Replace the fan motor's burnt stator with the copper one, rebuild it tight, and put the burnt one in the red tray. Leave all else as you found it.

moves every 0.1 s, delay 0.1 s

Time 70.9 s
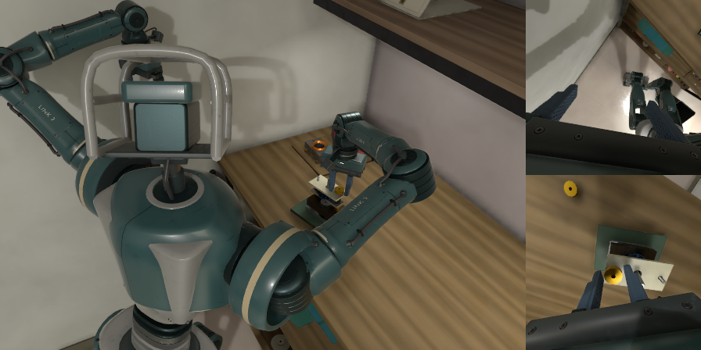C539 R553705484500600501415499553033e568633412 L422647508500600500579500439110e363606463

R500500500500555500500
R500500500500555500500e495491502
R500500500500555500500
R500500500500555500500
R500500500500556500500
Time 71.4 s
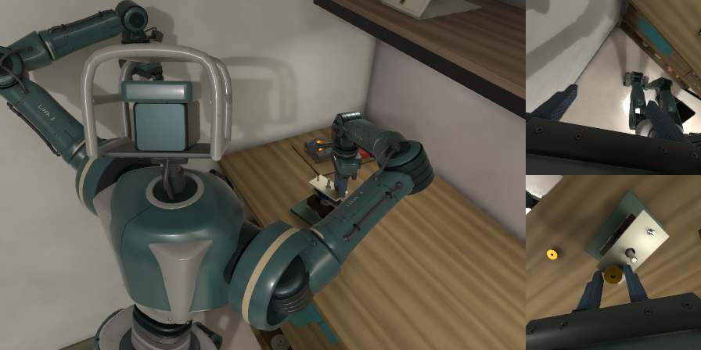C539 R553705484500600501503499600033e565629413 L422647508500600500579500439110e363606463

R500500500500556500500e492488502
R500499500500555500500
R500500500500551500500
R500500500500532500500
R500500500500512500500
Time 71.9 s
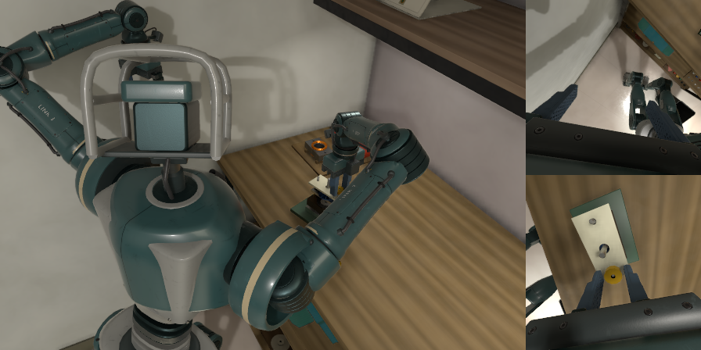C539 R553705484500600501587500550033e561624414 L422647508500600500579500439110e363606463

hold
hold
R500500500500499500487
hold
hold
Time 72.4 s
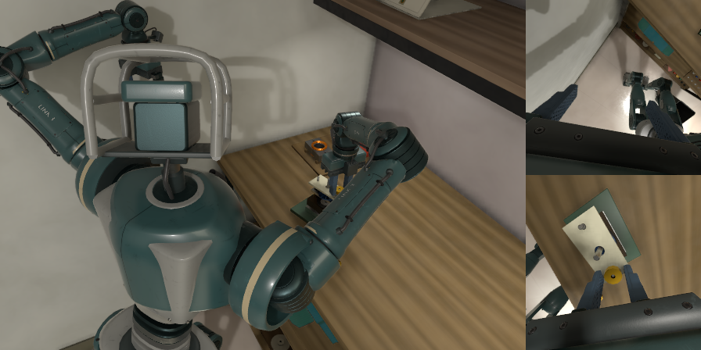C539 R553705484500600501591500541031e561623414 L422647508500600500579500439110e363606463

hold
R500500500500496500491
R500500500500477500500
R500500500500457500500
R500500500500447500500
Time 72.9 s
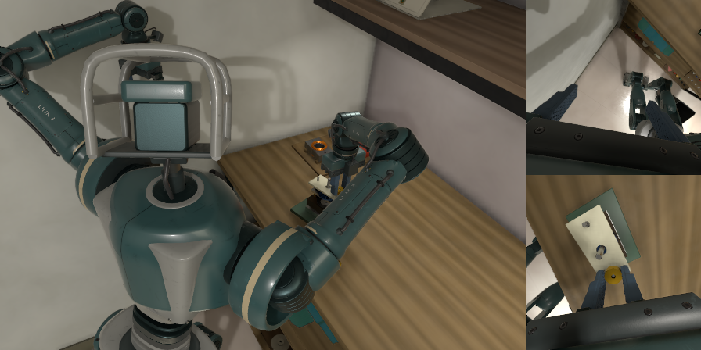C539 R552705484500600501584500554025e562624414 L422647508500600500579500439110e363606463

R500500500500445500500
R500500500500445500500
R500500500500444500500
R500500500500444500500
R500500500500445500500
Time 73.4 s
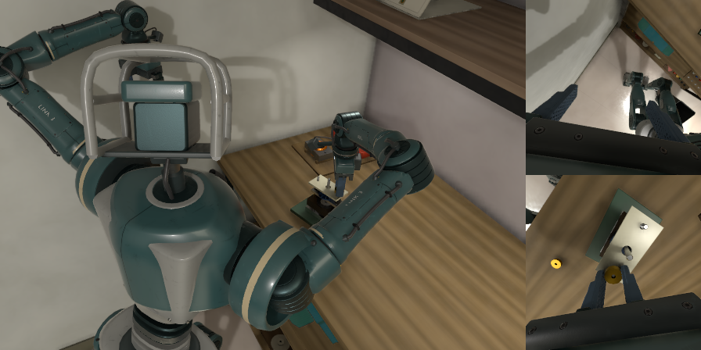C539 R552705484500600501499499600025e566630412 L422647508500600500579500439110e363606463

R500500500500445500500e503506499
R500500500500445500500
R500500500500444500500
R500500501500444500500
R500500501500445500500
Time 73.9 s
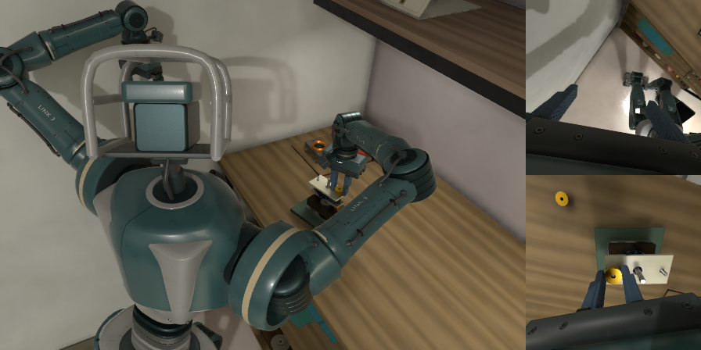C539 R553705484500600501413499550025e568634411 L422647508500600500579500439110e363606463

R500500501500445500500
R500500501500444500500e501504500
R500500501500444499500
R500500501500445499500
R500500501500445500500
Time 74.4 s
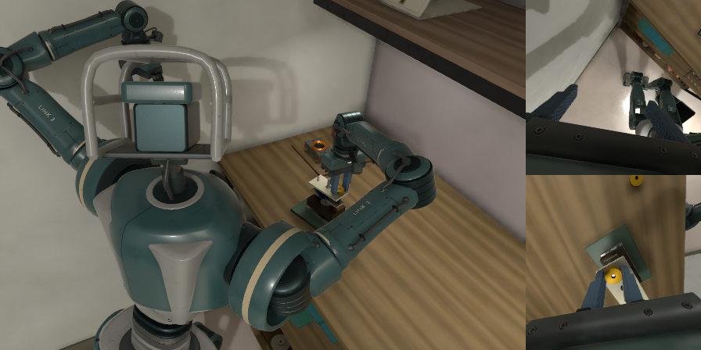C539 R553704484500600501413500451025e569637411 L422647508500600500579500439110e364606463

R500500501500445500500
R499500501500444500500
R499500501500444500500e501503499
R499500501500445500500
R499500500500445500500
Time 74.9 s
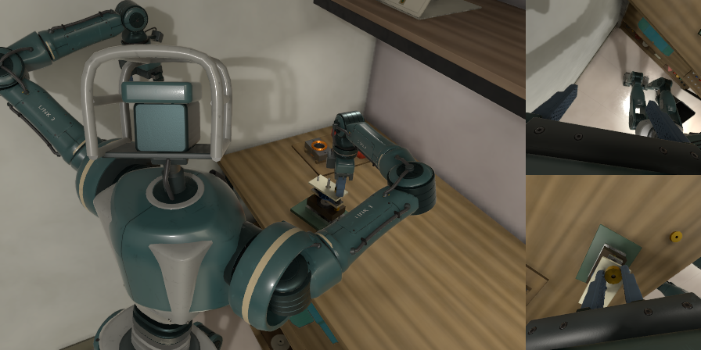C539 R553704484500600501498501400025e570641411 L422647508500600500579500439110e364606463

R499500500500444500500
R499500500500444500500
R499500500500445500500e501503499
R499500500500445500500
R499500500500448500510
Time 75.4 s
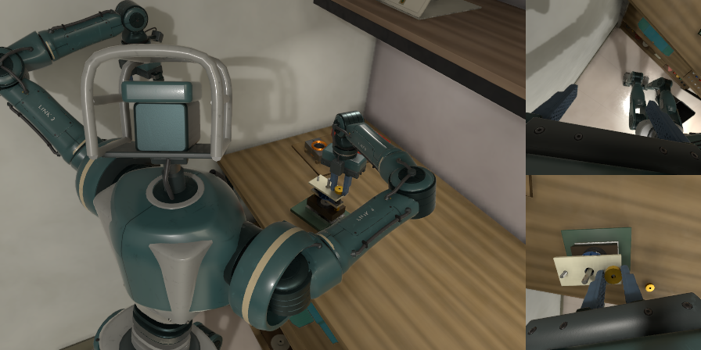C539 R553704484500600501585501447025e571643411 L422647508500600500579500439110e363606463

R500500500500467500508
R500500500500488500500
hold
R500500500500504500500
R500500500500523500500
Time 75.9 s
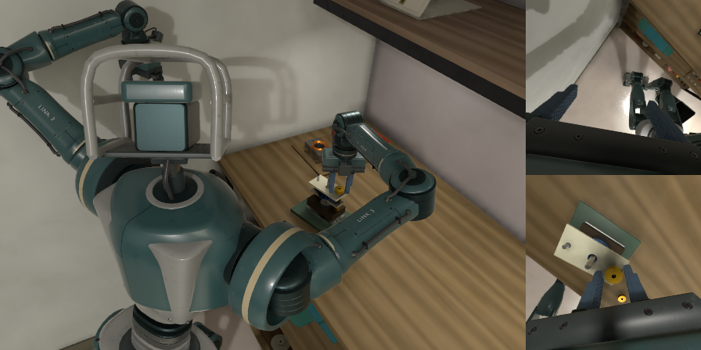C539 R552704484500600501600500495033e571645411 L422647508500600500579500439110e363606463

R500500500500544500500e499495500
R500500500500554500500
R500500500500555500500
R500500500500555500500
R500500500500556500500e498493501
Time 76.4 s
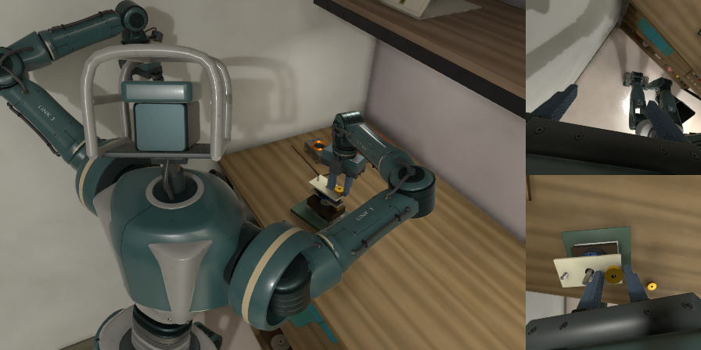C539 R552704484500600501576501435033e571643411 L422647508500600500579500439110e363606463

R500500500500556500500
R500500500501555500500
R500500500501555500500
R500500500500555500500
R500500500500555500500e497493502
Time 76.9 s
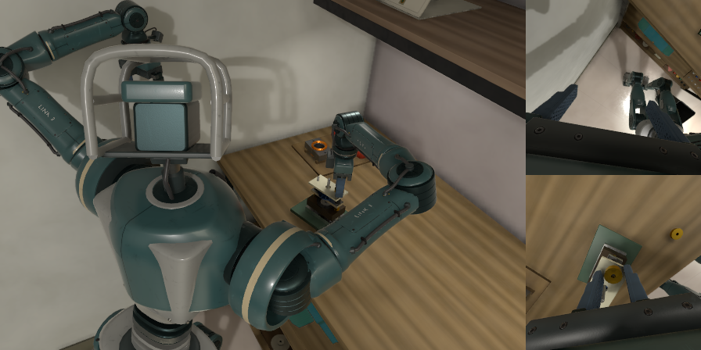C539 R553704484500600501473501404033e570640411 L422647508500600500579500439110e363606463

R500500500500556500500
R500500500500556500500
R500500500500555500500
R500500500501555500500
R500500500501555500500e497491501
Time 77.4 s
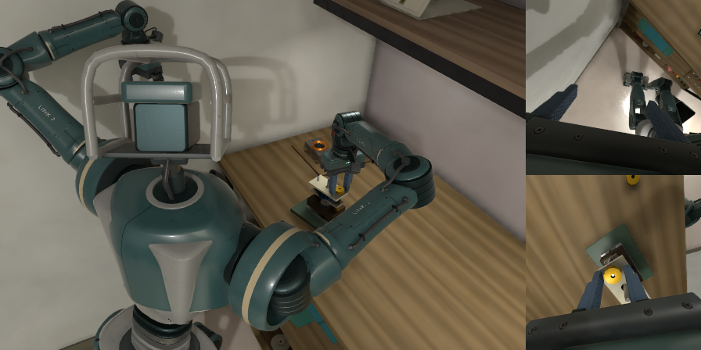C539 R552705484500600501407500464033e569637412 L422647508500600500579500439110e363606463

R501500500500556500500
R501500500500556500500
R500500500500555500500
R499499500500555500500
R500500500500555500500e495490501
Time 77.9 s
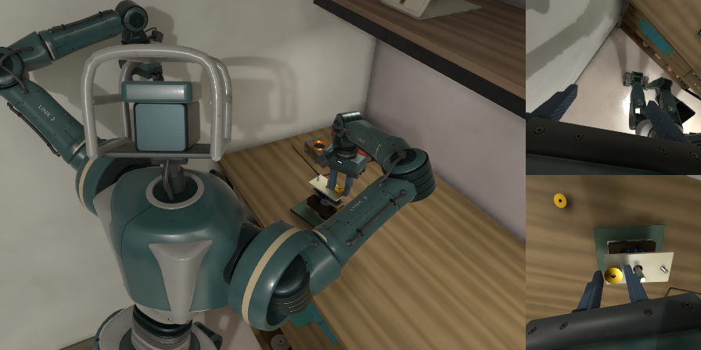C539 R553705484500600501428499570033e567633412 L422647508500600500579500439110e363606463

R500500500500555500500
R500500500500555500500
R500500500500556500500
R500500500500556500500
R500500500500555500500
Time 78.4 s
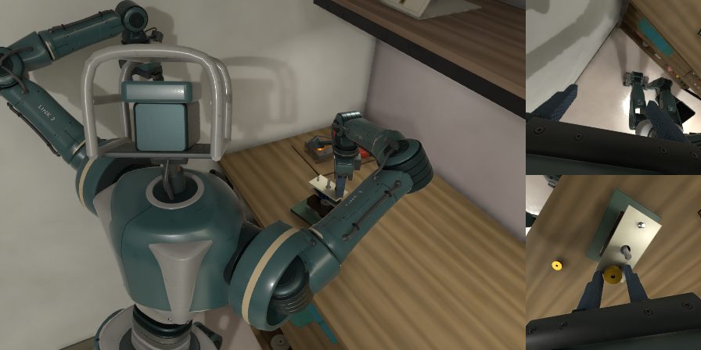C539 R552705484500600501524499597033e565629413 L422647508500600500579500439110e363606463

R500499500501555500500
R500500500500552500500e492489502
R500500500500532500500
R500500500500511500500
hold
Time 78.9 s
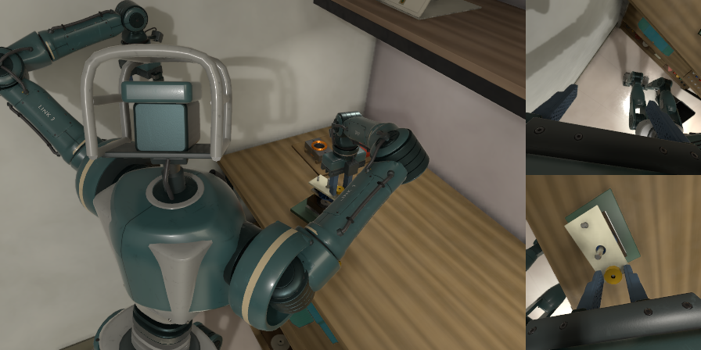C539 R553704484500600501591500542033e561624414 L422647508500600500579500439110e363606463

R500500500500500500500
hold
R500500500500500500487
hold
hold
hold
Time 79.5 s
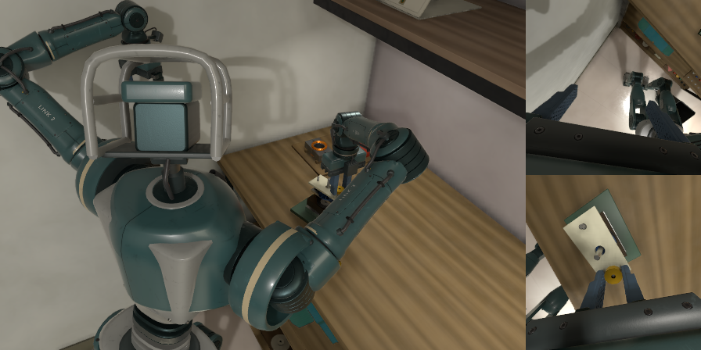C539 R552704484500600501591500541026e561624414 L422647508500600500579500439110e363606463

R500500500500496500500
R500500500500478500500
R500500500500460500490
R500500500500451500500
R500500500500449500500
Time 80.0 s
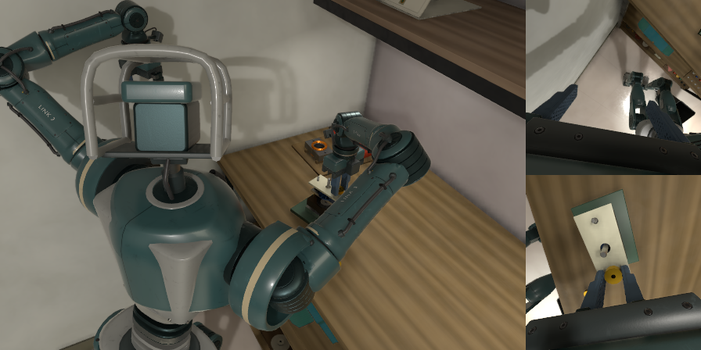C539 R552704484500600501574499567026e563625413 L422647508500600500579500439110e363606463

R500500500500448500500
R500500500500449500500
R500500500500449500500
R500500500500449500500
R500500500500448500500e502505501
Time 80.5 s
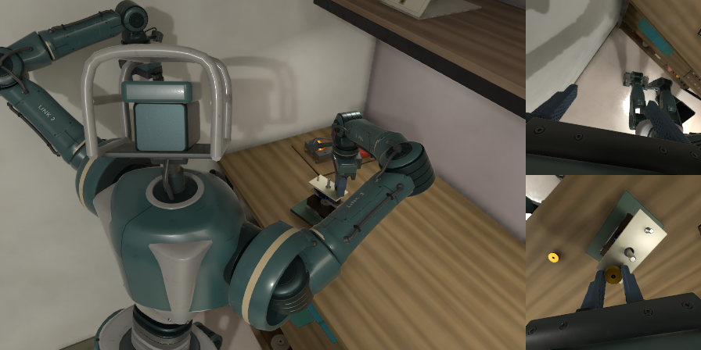C539 R552704484500600501498499600026e566631412 L422647508500600500579500439110e363606463

R500500500500448500500
R500500500500449500500
R500500500500449500500
R500500501500449500500
R500500501500449499500
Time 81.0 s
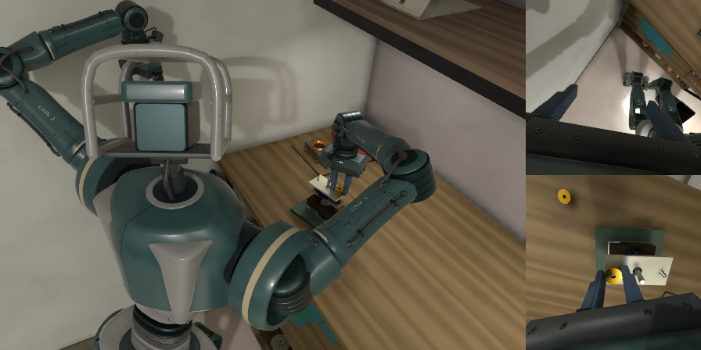C539 R553704484499600501412499547026e568634411 L422647508500600500579500439110e363606463

R500500501500448500500
R500500501500448500500
R500500501500449500500e501503499
R500500501500449500500
R500500501500448500500
